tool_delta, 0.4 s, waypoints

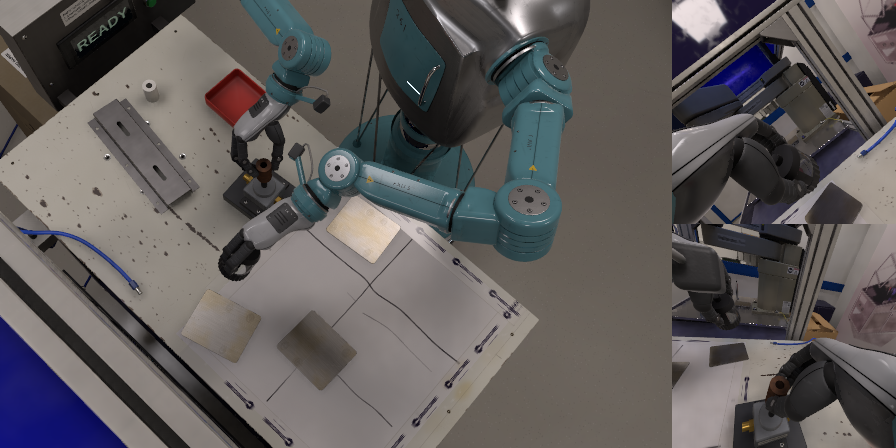R -43 1169 534, 14 87 -47, -96 0 -30, 21, tips 15 27 125, 21 64 126, 4 63 125. L -68 1117 350, -41 88 -24, 65 47 60, 44, tips 16 -16 124, 22 -75 125, 4 -74 125. Base. Camera 1324, 7 94 34, 100 -8 0

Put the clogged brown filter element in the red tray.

R489500494499500502485t501511497i499492498m500497498 L500500500500500500485t501479496i499514497m500507498 B500500500
